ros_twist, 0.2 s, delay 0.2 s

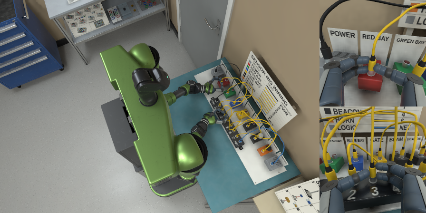R 488 37 908, 99 -14 -5, -14 -99 8, 10, tips 0 -14 128, 12 14 131, -12 13 131. L 588 266 911, 99 8 -7, 8 -100 -1, 7, tips 0 10 123, 12 -14 130, -12 -14 131. Base. Camera 8 -379 2434, 6 40 -92, 92 -38 -11

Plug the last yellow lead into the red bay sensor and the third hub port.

right_twist: {linear: {x: 0.000, y: 0.000, z: 0.000}, angular: {x: 0.00, y: 0.00, z: 0.00}}
right_gripper: {position: 0.000}
right_thumb: {thumb_x: 0.000, thumb_y: 0.057, thumb_z: -0.043}
right_index: {index_x: 0.000, index_y: -0.047, index_z: -0.027}
right_middle: {middle_x: 0.000, middle_y: -0.041, middle_z: -0.025}
left_twist: {linear: {x: 0.000, y: 0.000, z: 0.000}, angular: {x: 0.00, y: 0.00, z: 0.00}}
left_gripper: {position: 0.000}
left_thumb: {thumb_x: 0.000, thumb_y: 0.000, thumb_z: 0.000}
left_index: {index_x: 0.000, index_y: 0.000, index_z: 0.000}
left_middle: {middle_x: 0.000, middle_y: 0.000, middle_z: 0.000}
cmd_vel: {linear: {x: 0.000, y: 0.000}, angular: {z: 0.00}}
